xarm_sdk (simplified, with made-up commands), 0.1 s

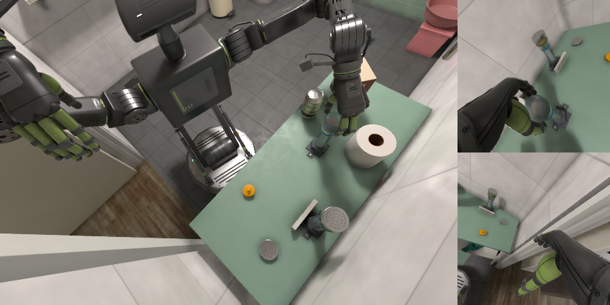R 276 -256 451, 0 0 -100, 100 0 0, 96, tips 15 -12 123, 21 106 124, 4 106 125, -13 107 122, -28 104 102. L 465 283 187, 1 0 -100, -96 29 -1, 64, tips 16 -7 124, 24 -86 125, 7 -86 125, -10 -40 66, -21 -39 59. Camera 615 -92 743, -40 10 -91, 52 84 -14
right.set_servo_cartesian([276.0, -256.1, 450.7, -179.9, 0.0, 89.9])
right.set_gripper_position(850)
right.move_thumb(14.9, -12.0, 123.1)
right.move_index(21.1, 105.6, 124.2)
right.move_middle(3.9, 106.3, 125.3)
right.move_ring(-12.5, 106.7, 121.6)
right.move_little(-28.1, 104.4, 102.2)
left.set_servo_cartesian([464.5, 283.0, 187.5, -179.7, -0.1, -107.1])
left.set_gripper_position(568)
left.move_thumb(15.7, -7.0, 124.4)
left.move_index(23.7, -86.0, 125.5)
left.move_middle(6.7, -86.3, 125.5)
left.move_ring(-9.8, -40.1, 65.7)
left.move_little(-21.1, -39.3, 59.3)

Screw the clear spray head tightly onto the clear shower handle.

right.set_servo_cartesian([276.0, -255.9, 450.7, -179.9, 0.0, 89.9])
left.set_servo_cartesian([464.8, 283.3, 186.6, -179.7, -0.1, -107.2])
left.set_gripper_position(553)
left.move_thumb(15.2, -9.6, 124.4)
left.move_index(23.7, -83.9, 125.5)
left.move_middle(6.7, -83.8, 125.5)
left.move_ring(-9.9, -40.2, 65.8)
left.move_little(-20.8, -39.3, 59.3)
